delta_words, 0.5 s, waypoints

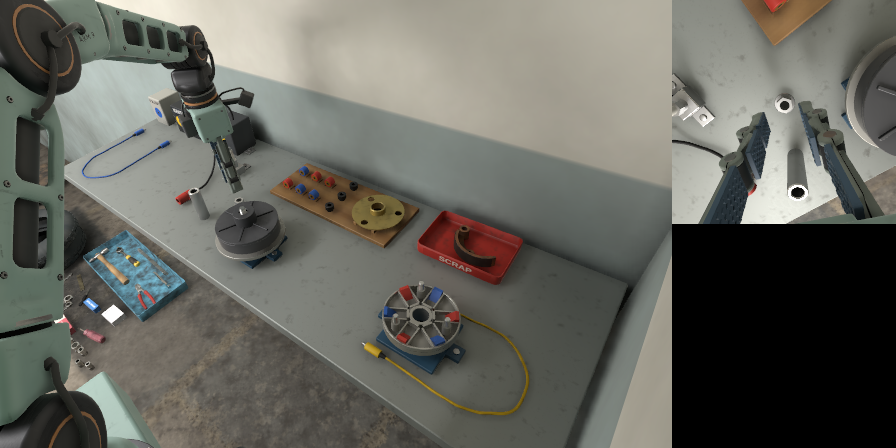R -281 512 728, 2 100 3, 49 2 -87, 36. Camera 588, -7 68 73, 99 10 0

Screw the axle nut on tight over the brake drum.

R down 51 tipnear 2 cw 3 tipleft 1
